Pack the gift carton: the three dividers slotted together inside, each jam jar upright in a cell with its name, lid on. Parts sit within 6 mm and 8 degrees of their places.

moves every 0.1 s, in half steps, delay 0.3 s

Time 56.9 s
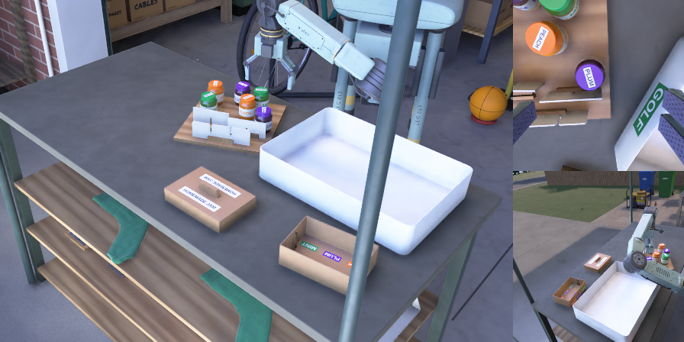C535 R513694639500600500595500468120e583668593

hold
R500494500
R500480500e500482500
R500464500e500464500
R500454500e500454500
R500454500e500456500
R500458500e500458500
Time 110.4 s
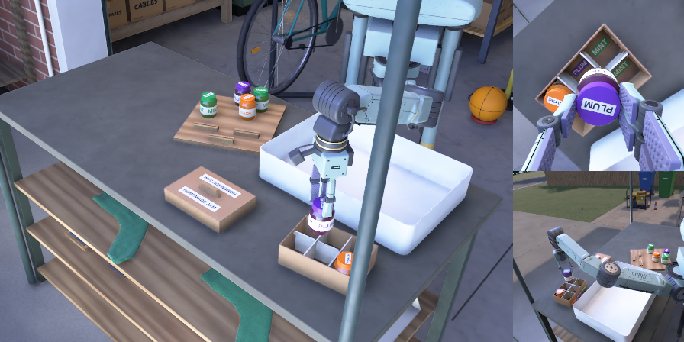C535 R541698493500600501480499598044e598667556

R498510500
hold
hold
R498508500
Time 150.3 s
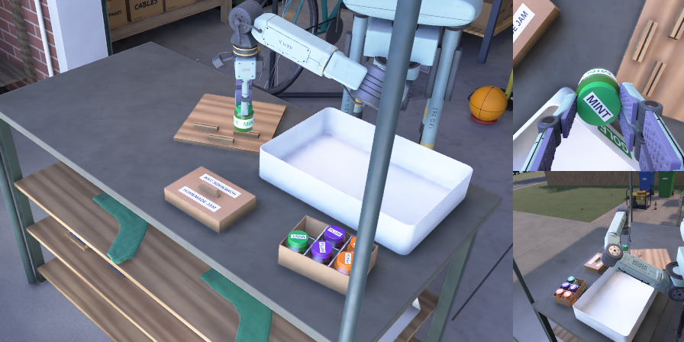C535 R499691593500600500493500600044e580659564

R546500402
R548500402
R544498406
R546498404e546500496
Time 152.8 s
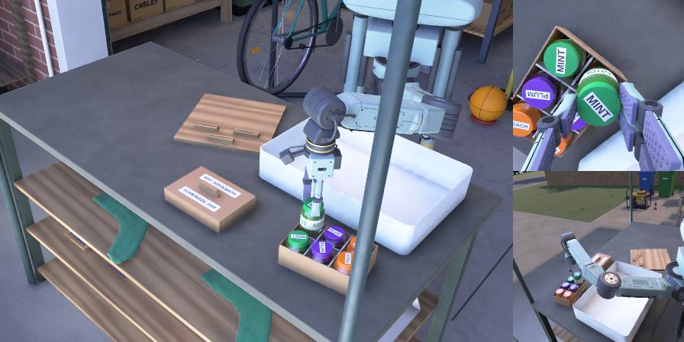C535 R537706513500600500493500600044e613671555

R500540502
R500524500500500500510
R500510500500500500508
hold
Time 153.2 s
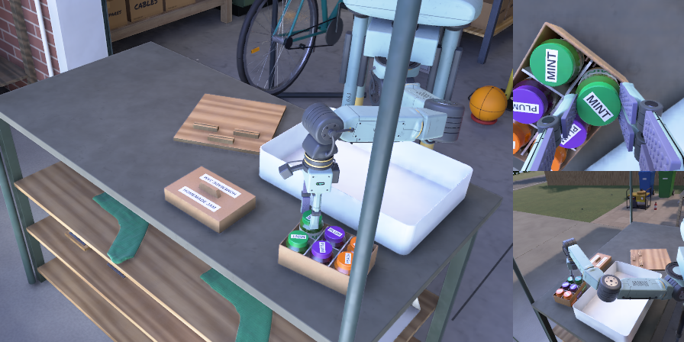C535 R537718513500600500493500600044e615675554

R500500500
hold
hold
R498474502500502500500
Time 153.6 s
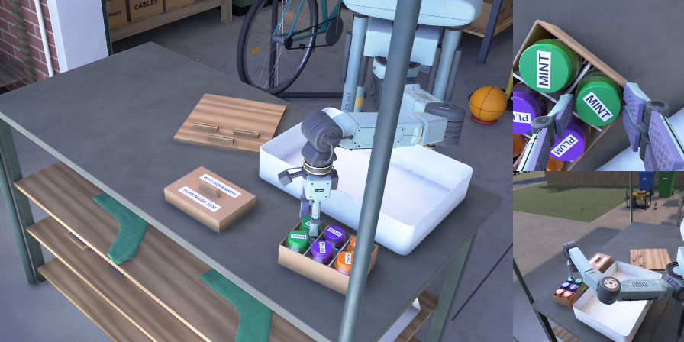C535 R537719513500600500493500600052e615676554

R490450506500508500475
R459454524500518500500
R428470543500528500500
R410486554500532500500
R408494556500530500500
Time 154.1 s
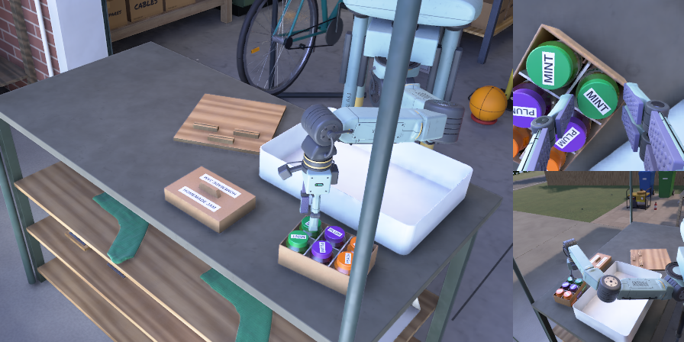C535 R535712514500600500497500600051e611672554

R410498556500528500500
R406500556500530500500
R408500554500530500500
R410500554500528500500
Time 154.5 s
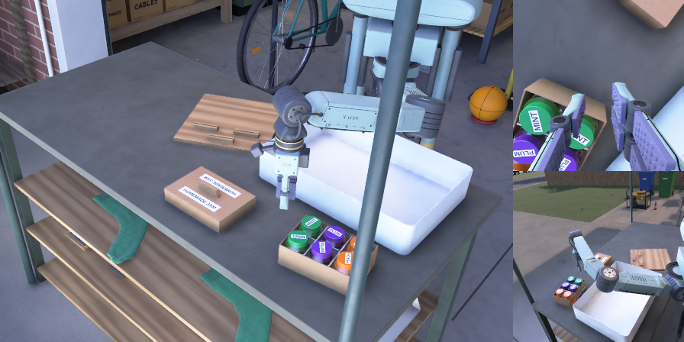C535 R514709527500600500522500597027e596671555

R410500556500528502500
R410502556500528502500
R410504554500530500500
R414510552498530500500
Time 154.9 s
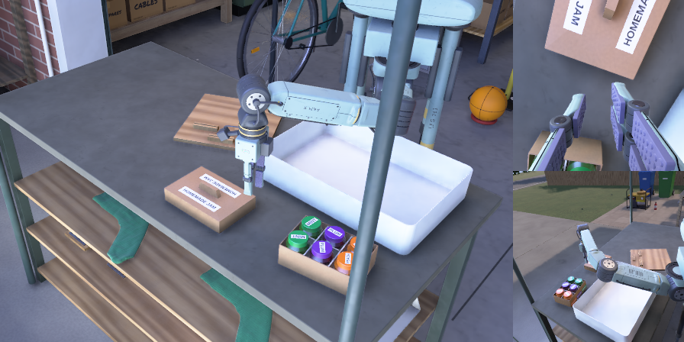C535 R496709538501600501541499591027e578671559

R438524539498526502500
R465532522500520502500
R484524509
hold
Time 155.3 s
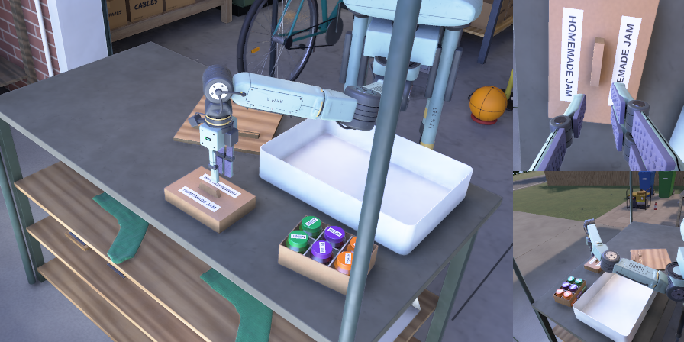C535 R476712550501600500562500579027e562673566

hold
hold
R500500498500502500500
hold
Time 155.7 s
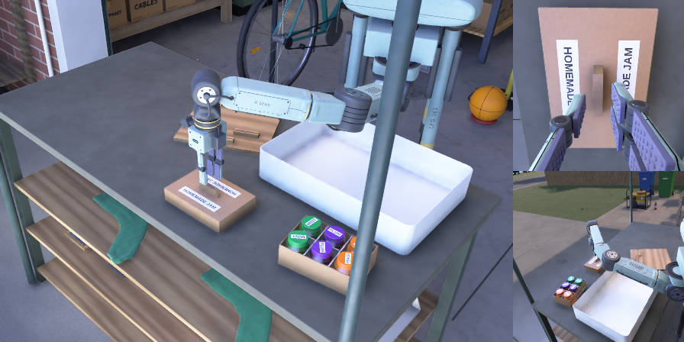C535 R474715551500600500565500576027e561674566

R500508500
R502524500
R502536498
R500538498
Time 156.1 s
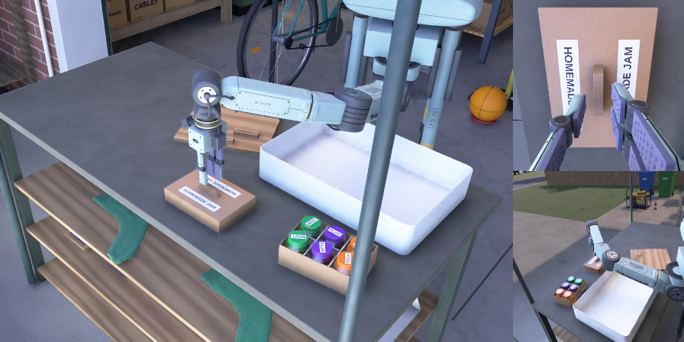C535 R474716551500600500566500575027e561675566

R498530500500500500481
R500516500
hold
R500502500
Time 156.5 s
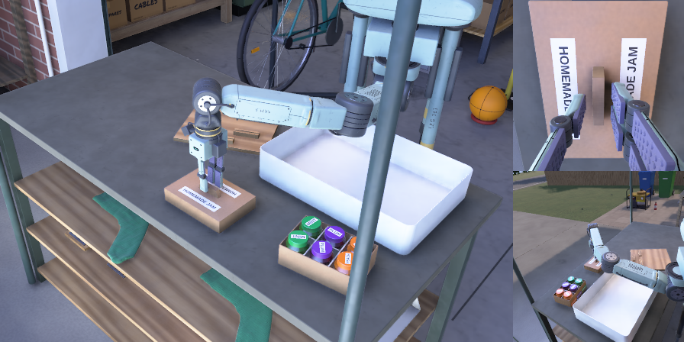C535 R474722551500600500566500575027e562678564

hold
hold
hold
R500500500500500500497
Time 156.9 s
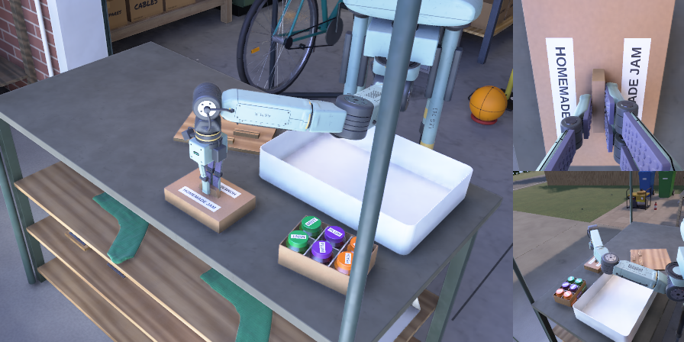C535 R474724551500600500566500575012e562678564

R500500500500500500497
R500500500500500500497
R500500500500500500504
R500486500
R502462498500498500500
R512436491
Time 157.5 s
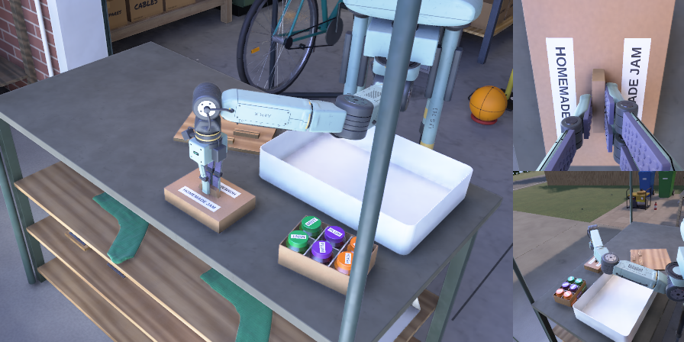C535 R474724551500600500566500575012e562678564

R527420481500496500500
R547422466500494500500
R564436453
R576458445500496500500
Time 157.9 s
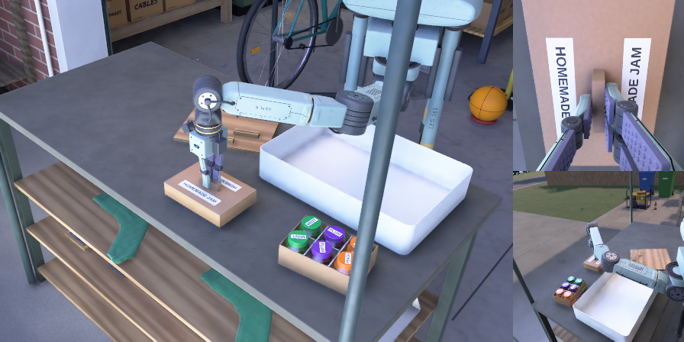C535 R477712549500600500564500577011e563673565

R578478443500496500500
R581490440500496498500
R583496438500496498500
R581498438500496500500
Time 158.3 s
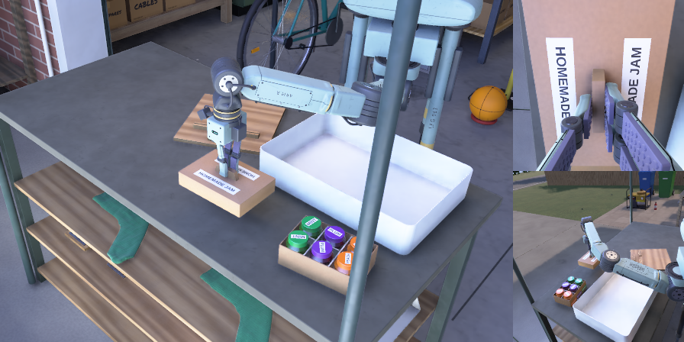C535 R492702538500600500562500579011e575668561

R581500438500496500500
R585500438500496500500
R581500440500496500500
R581500438
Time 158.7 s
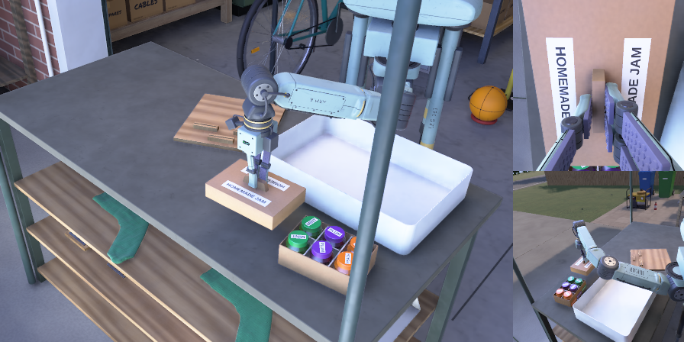C535 R508701526500600500560500580011e590668557

R583500438500496498500
R585500438
R581500438500496500500
R572504445500496500500
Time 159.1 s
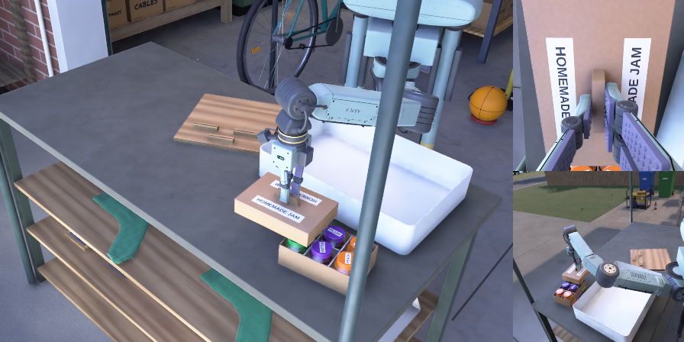C535 R529701510500600500557500582011e602668556

R554508462
R535508476500498498500
R514504489
hold
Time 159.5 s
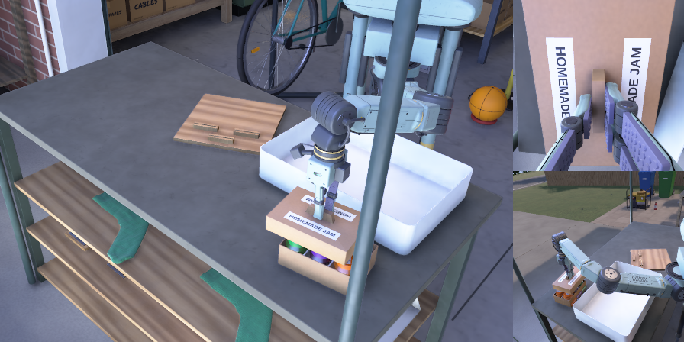C535 R543702500500600501555500583011e609669555

hold
hold
R500516500
R502530500
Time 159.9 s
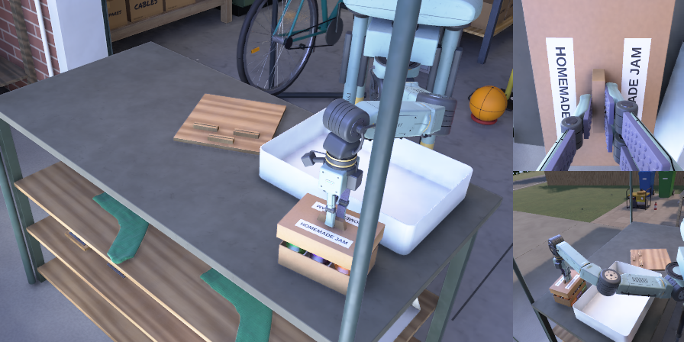C535 R546703498500600501555499584011e609670555

R502530500
R500522500
R500522500
R500524500
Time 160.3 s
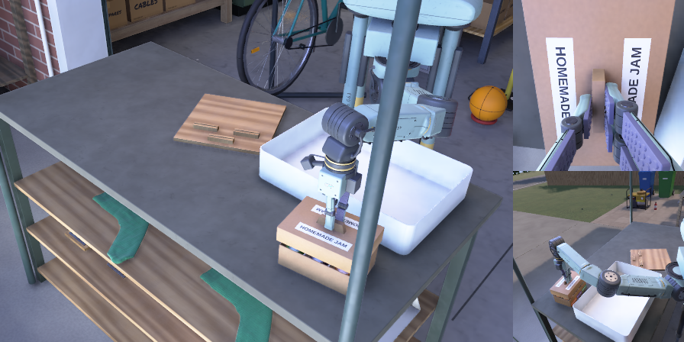C535 R546708497500600500555499584011e611672554

R500524500
R500522500
R500514500
hold
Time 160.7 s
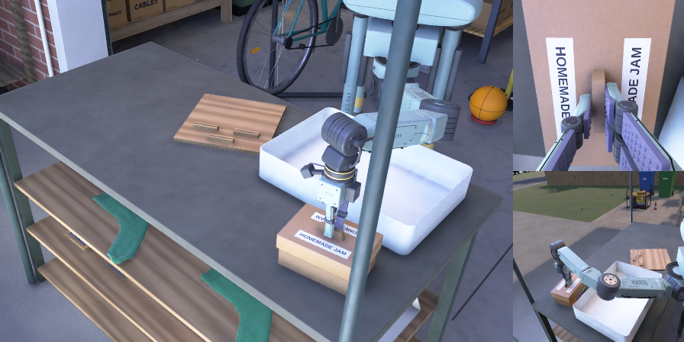C535 R546713497500600500555499584011e612675554

R500506500
hold
hold
R500502500
R500500500500500500515
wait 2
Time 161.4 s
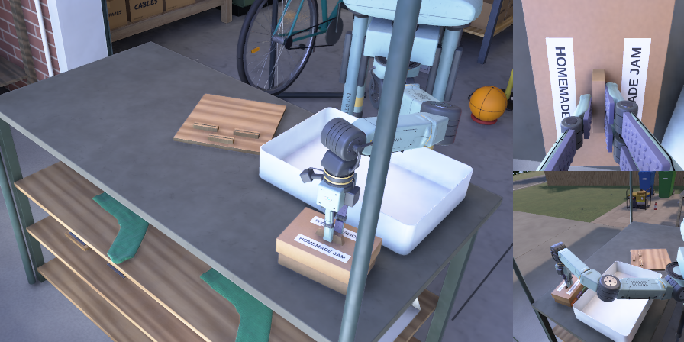C535 R546714498500600500555499584011e612675554

hold
hold
hold
R500496500
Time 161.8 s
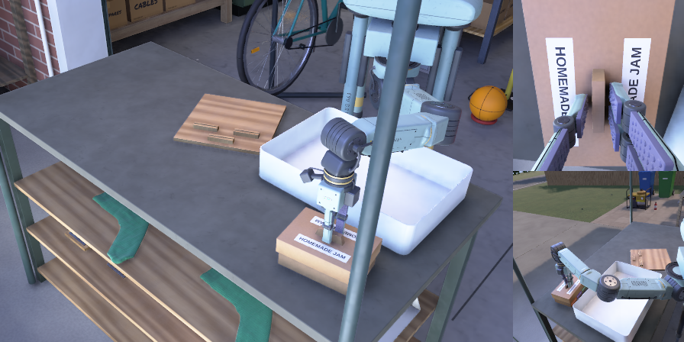C535 R546714498500600500555500584027e613675554

R500476500
R500452500
R500428500
R500418500
R498424500
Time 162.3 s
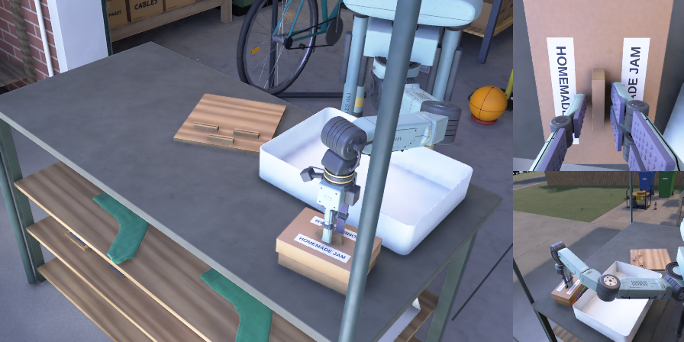C535 R546710497500600500555499584027e611672554

R498438500
R500466500
hold
hold
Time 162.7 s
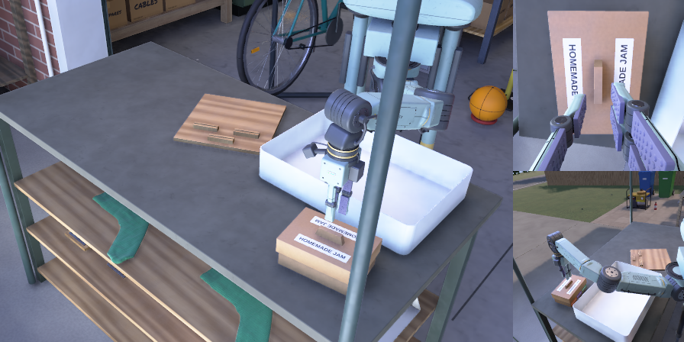C535 R546693497500600500555500584027e605665557

hold
hold
hold
hold
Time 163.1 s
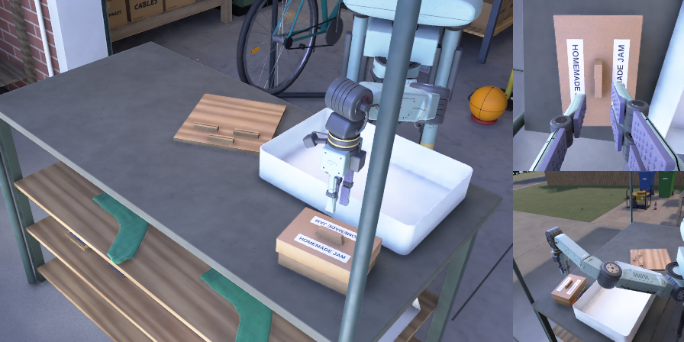C535 R546691497500600500555500584027e604664557

hold
R502500500
hold
R500500500
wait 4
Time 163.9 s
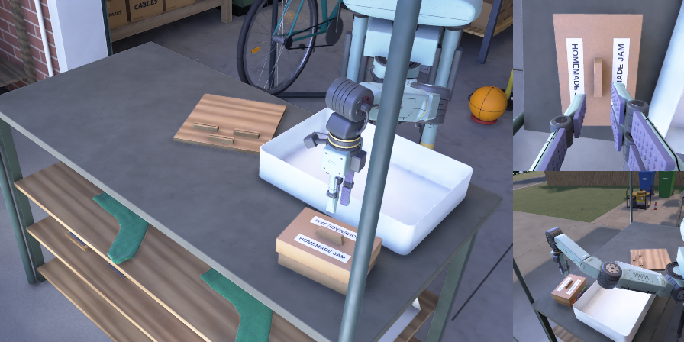C535 R546691497500600500555500584027e604664557

hold
hold
hold
hold
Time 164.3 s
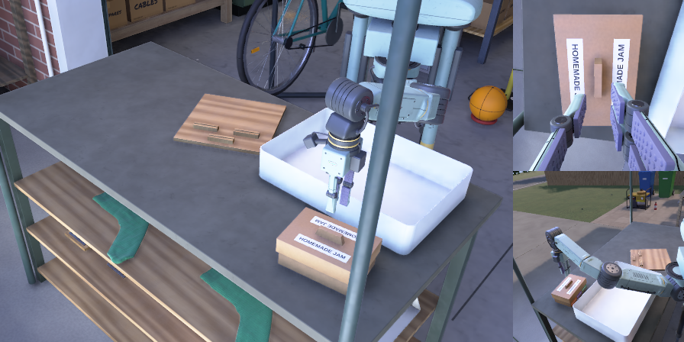C535 R546691497500600500555500584027e604664557

hold
hold
hold
hold
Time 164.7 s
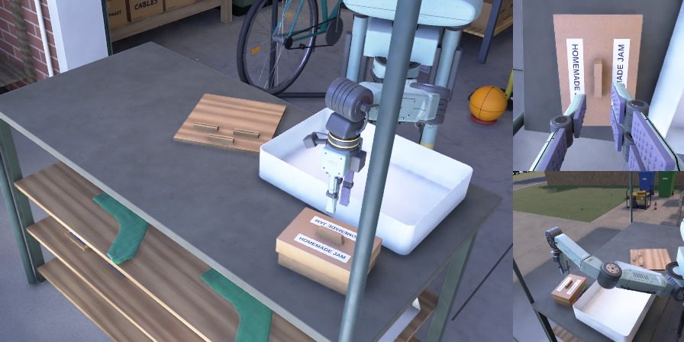C535 R546691497500600500555500584027e604664557

done
